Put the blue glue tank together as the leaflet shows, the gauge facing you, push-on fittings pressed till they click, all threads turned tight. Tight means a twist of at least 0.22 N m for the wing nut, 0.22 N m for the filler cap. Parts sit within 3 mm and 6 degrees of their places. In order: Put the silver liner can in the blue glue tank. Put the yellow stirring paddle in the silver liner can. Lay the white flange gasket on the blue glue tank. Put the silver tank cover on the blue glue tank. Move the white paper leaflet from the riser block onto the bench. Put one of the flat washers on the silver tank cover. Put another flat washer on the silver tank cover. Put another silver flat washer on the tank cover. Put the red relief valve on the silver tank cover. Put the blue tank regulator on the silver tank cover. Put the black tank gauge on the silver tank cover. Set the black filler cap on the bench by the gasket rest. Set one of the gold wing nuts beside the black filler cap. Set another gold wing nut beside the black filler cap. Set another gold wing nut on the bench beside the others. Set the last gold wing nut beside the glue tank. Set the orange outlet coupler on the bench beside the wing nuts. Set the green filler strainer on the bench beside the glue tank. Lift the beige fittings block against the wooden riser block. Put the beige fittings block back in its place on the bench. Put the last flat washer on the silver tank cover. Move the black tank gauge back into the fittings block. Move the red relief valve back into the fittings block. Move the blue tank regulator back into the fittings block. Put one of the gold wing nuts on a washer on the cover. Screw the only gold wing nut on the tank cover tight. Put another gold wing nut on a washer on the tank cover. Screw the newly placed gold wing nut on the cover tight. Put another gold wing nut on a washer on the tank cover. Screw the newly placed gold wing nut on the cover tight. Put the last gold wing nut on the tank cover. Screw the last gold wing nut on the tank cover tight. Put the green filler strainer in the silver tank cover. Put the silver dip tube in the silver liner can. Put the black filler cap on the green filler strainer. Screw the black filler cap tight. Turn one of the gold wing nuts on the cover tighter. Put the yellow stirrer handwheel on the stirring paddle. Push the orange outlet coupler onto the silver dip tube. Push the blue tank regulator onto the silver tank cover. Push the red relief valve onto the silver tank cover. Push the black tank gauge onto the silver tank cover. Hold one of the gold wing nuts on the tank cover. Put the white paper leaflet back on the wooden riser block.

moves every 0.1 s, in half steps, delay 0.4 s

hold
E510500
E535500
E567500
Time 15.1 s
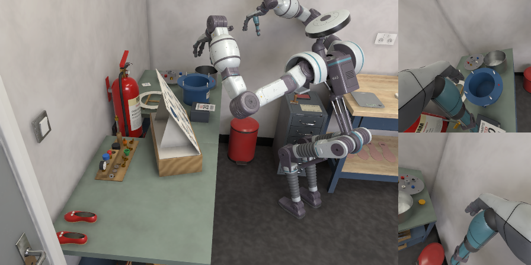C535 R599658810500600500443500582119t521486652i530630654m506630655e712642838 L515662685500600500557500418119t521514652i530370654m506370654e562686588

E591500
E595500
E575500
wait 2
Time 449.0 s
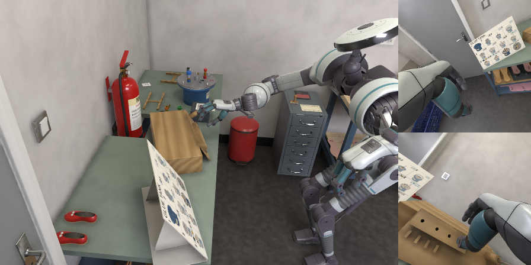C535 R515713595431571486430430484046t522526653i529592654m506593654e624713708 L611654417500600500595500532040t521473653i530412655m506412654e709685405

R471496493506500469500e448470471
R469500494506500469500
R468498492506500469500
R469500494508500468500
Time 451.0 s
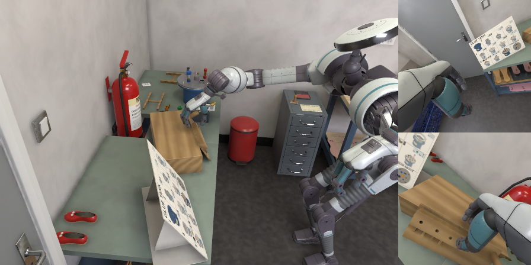C535 R502715592500600500402500479052t521522653i529594654m506594654e591695688 L611654417500600500595500532040t521473653i530412655m506412654e709685405

hold
hold
R500502500
R500504500
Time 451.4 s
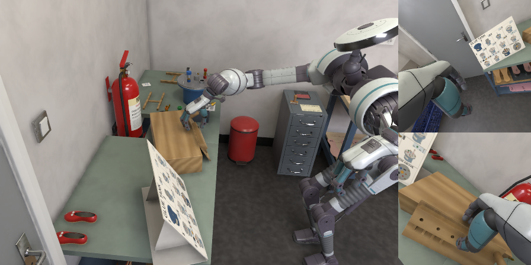C535 R502719592500600500402500479052t521522653i529594654m506594654e592696688 L611654417500600500595500532040t521473653i530412655m506412654e709685405

R500506500
R500506500
R499508498
R500500500
hold
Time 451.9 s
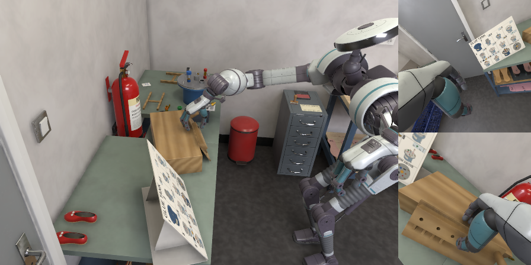C535 R502720592500600500402500479052t521522653i529594654m506594654e592696688 L611654417500600500595500532040t521473653i530412655m506412654e709685405

Ri501501500
hold
hold
hold
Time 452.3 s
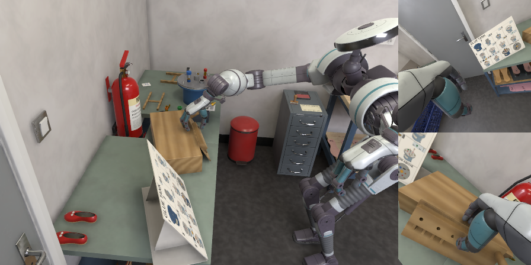C535 R502720592500600500402500479052t521522653i529594654m506594654e592696688 L611654417500600500595500532040t521473653i530412655m506412654e709685405

Rt500501500
R502500499498500501500t500505500i500496500m500496500
R507500501m500495500
R514500504t500505500i500496500
R516500505t500499500i499500500m500501500
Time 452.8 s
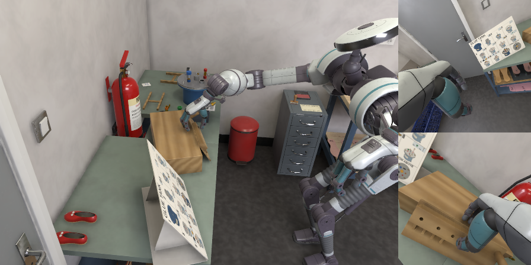C535 R502720592500600500402500479052t521522653i530594654m506594654e592696688 L611654417500600500595500532040t521473653i530412655m506412654e709685405

R518500504t500507499i499496500m500498500
R517500502t501515497i500491499m500495499
R515500503t502524494i500485497m500491498
Rt501517495i500489497m500494498
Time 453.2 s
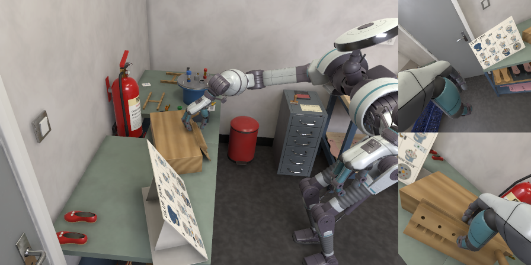C535 R503720592500600500402500479044t522526653i530591654m506590654e593697689 L611654417500600500595500532040t521473653i530412655m506412654e709685405

R504500503t499490502i500503501m500502501
Rt499487502i500505501
Rt499486503m500503502
R502502499t500494501m500501500
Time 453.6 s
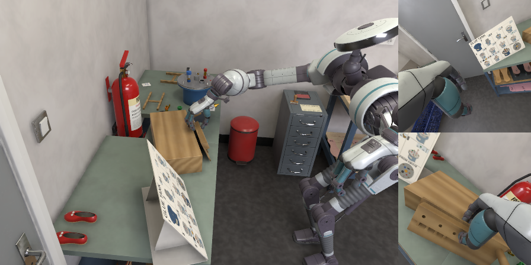C535 R507720593500600500402499479027t522538651i530584654m506586653e595697691 L611654417500600500595500532040t521473653i530412655m506412654e709685405

R507502501t500501500i500499500
R514502501
R517504502
R516504505502500499500
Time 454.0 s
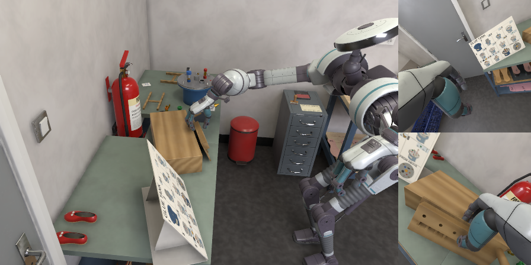C535 R507720593500600500402500479041t521527653i530588655m506588655e595697692 L611654417500600500595500532040t521473653i530412655m506412654e709685405

R516504505
R516504505
R517506502
R515504503
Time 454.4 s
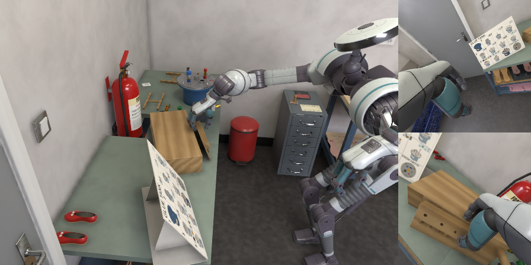C535 R509721593500600500402499479040t521527653i530588655m506588654e596698693 L611654417500600500595500532040t521473653i530412655m506412654e709685405

R515506503
R515506503
R515506503
R514506504
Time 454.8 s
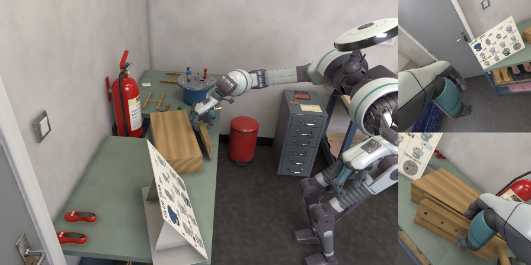C535 R513722594500600500402500480040t521527653i530588655m506588654e598698694 L611654417500600500595500532040t521473653i530412655m506412654e709685405

R510504501t500502500
hold
hold
hold
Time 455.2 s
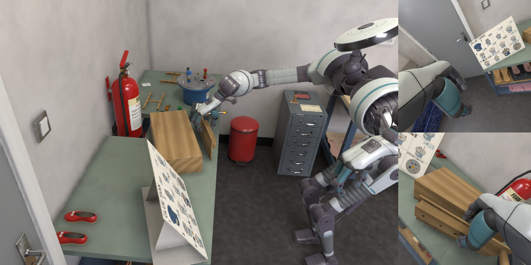C535 R516723595500600500402500479041t521527653i530588655m506588654e600699696 L611654417500600500595500532040t521473653i530412655m506412654e709685405

hold
hold
Rt500502499
hold
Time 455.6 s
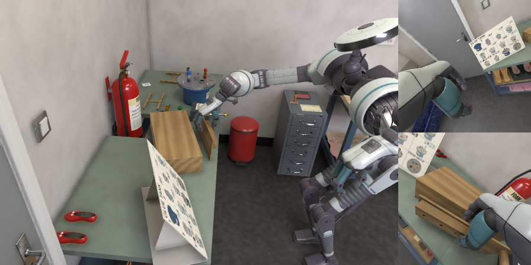C535 R517723595500600500402500479040t521528653i530588655m506588654e600699697 L611654417500600500595500532040t521473653i530412655m506412654e709685405

hold
hold
Rt500501500
hold
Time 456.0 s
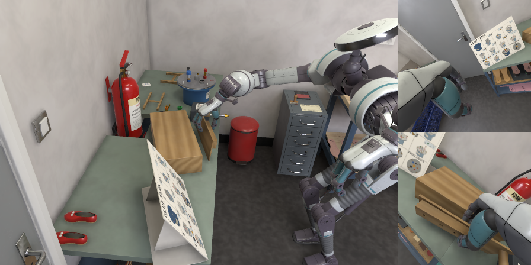C535 R517723595500600500402500479040t521528653i530588655m506588654e600699697 L611654417500600500595500532040t521473653i530412655m506412654e709685405

hold
hold
hold
hold
